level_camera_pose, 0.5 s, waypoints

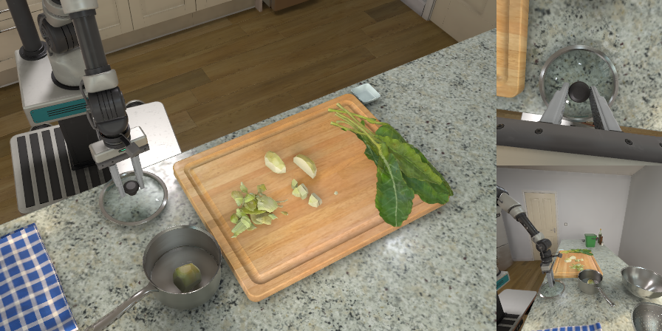R -288 1099 832, 5 100 -8, -87 0 -50, 40. Camera 2069, 1 77 64, 100 -1 0
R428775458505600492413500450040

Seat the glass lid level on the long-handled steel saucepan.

R434749449505599491413500450032
